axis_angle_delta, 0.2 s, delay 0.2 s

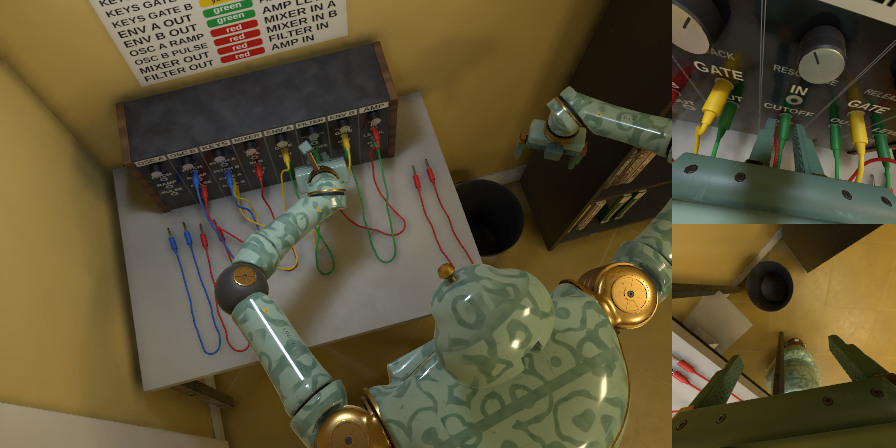R 414 -435 924, 0 -1 -100, -66 -75 1, 110. L 659 22 935, 72 -20 -66, -25 -97 2, 23. Base. Camera 20 225 2227, 34 -12 -93, -46 -89 -6

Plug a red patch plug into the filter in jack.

right position: 0.0 0.0 0.0
left position: -0.5 0.1 0.6; rotation: 0.02 -1.00 0.05 0.1
